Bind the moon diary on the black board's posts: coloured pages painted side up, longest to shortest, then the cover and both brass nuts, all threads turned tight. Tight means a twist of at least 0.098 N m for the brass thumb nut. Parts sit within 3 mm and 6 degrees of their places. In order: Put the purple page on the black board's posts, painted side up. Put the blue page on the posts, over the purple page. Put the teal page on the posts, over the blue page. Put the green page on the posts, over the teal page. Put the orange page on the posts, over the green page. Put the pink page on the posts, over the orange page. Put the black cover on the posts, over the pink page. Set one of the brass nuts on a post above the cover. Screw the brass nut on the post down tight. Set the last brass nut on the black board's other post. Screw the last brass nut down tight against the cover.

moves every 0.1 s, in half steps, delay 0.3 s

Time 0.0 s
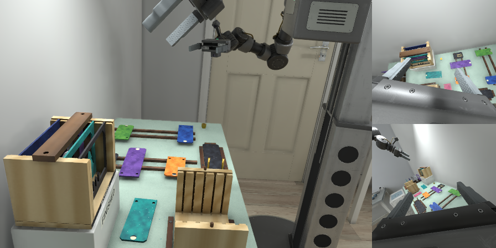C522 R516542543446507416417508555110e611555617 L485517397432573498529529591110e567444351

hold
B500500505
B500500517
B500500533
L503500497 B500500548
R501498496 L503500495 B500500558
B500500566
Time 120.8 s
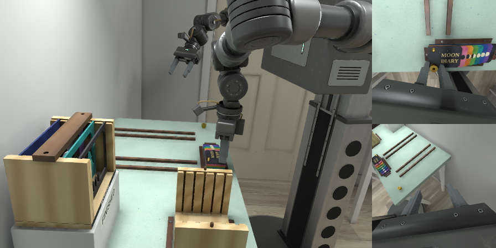C522 R492573566461571441416500554063e560513652 L530603438500600500503500600024e528505384

L500500500500382500500e499504504
L500500500500382500500
L500500500500388500486
L500500500500430500500
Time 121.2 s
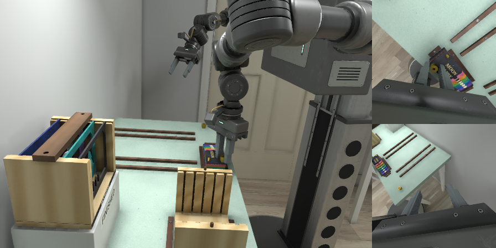C522 R492573566461571441416500554063e561513652 L530603438499600500426500567024e528506384

L500500500500472500500
hold
hold
hold
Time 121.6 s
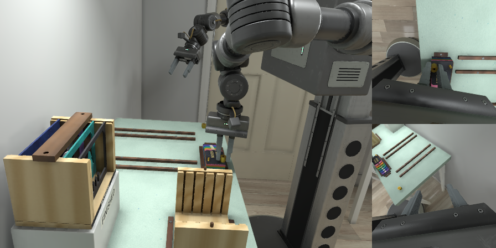C522 R492573566461571441416500554063e561513652 L530603438500600500402500519016e528506384

L500500500500526500500e499492502
L500500500500550500500
L500500500500560500500
L500500500500560500500
L500500500500560500500
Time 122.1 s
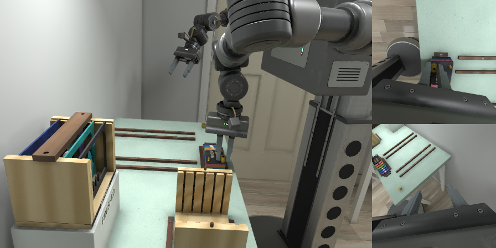C522 R492573566461571441416499554063e560513652 L530603438500600500405500531016e528505385

L500500500500560500500
L500500500500560500500e500498500
L500500500500560500500
L500500500500560500500
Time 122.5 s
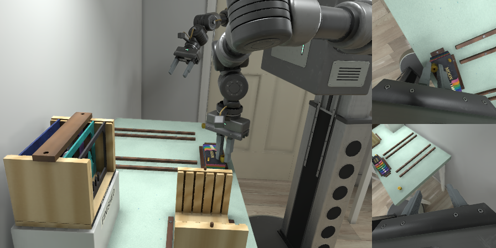C522 R492573566461571441416499554063e560513652 L530603438499600500428500569016e528506384

L500500500500560500500
L500500500500560500500e499492502
L500500500500560500500
L500500500500560500500
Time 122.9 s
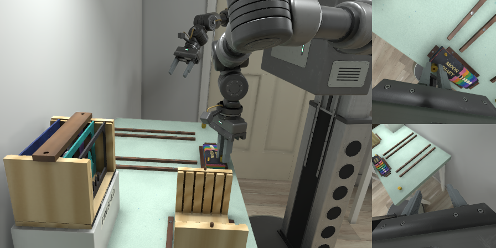C522 R492573566461571441416500554063e561513652 L530603438500600500464500593016e528506384

L502500500500560500500
L500500500500560500500
L500500500500558500500
L500500500500544500500
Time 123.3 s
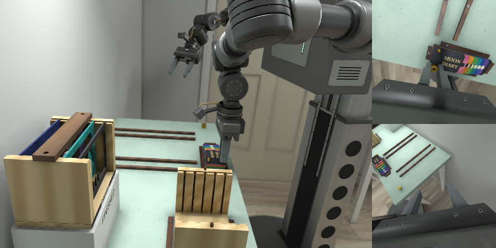C522 R492573566461571441416499554063e560512652 L530603438500600500508500600016e528505384

L500500500500530500500
L500500500500522500500
L500500500500520500500
L500500500500520500500
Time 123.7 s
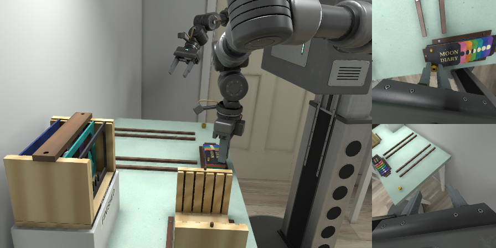C522 R492573566461571441416499554063e560512652 L530603438500600500543500590016e528505384

L500500500500520500500e499496504
L500500500500520500500
L500500500500522500500
L500500500500522500500
